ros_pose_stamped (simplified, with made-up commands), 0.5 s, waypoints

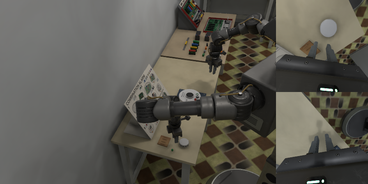R 604 -274 107, 0 0 -100, -100 0 0, 22. L 361 332 57, -1 -2 -100, -91 42 0, 30. Base. Camera -306 984 1227, 64 -41 -65, -60 -79 -9
right_pose: {position: {x: 0.6042, y: -0.2741, z: 0.1067}, orientation: {x: -0.708, y: 0.706, z: 0.001, w: 0.001}}
right_gripper: {position: 0.0216}
left_pose: {position: {x: 0.3614, y: 0.3319, z: 0.0572}, orientation: {x: 0.538, y: -0.843, z: 0.006, w: 0.012}}
left_gripper: {position: 0.0295}
base: {forward: 0.0000, left: 0.0000, turn_left: 0.000}

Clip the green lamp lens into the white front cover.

right_pose: {position: {x: 0.6041, y: -0.2741, z: 0.1069}, orientation: {x: -0.708, y: 0.706, z: 0.001, w: 0.001}}
left_pose: {position: {x: 0.3431, y: 0.3718, z: 0.0445}, orientation: {x: 0.538, y: -0.843, z: -0.001, w: 0.003}}
